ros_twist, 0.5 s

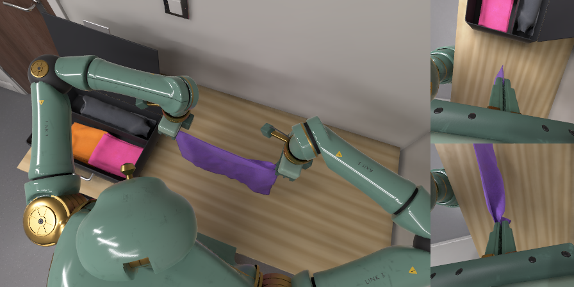R 394 -182 1105, 3 10 -99, 100 0 3, 3. L 393 133 1101, 3 17 -98, 100 -1 3, 2. Base. Camera 76 -100 1838, 39 13 -91, 36 -93 2

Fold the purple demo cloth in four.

right_twist: {linear: {x: 0.045, y: -0.002, z: -0.074}, angular: {x: -0.02, y: 0.06, z: 0.02}}
right_gripper: {position: 0.000}
left_twist: {linear: {x: 0.043, y: -0.002, z: -0.076}, angular: {x: -0.01, y: 0.06, z: 0.02}}
left_gripper: {position: 0.000}
cmd_vel: {linear: {x: 0.000, y: 0.000}, angular: {z: 0.000}}
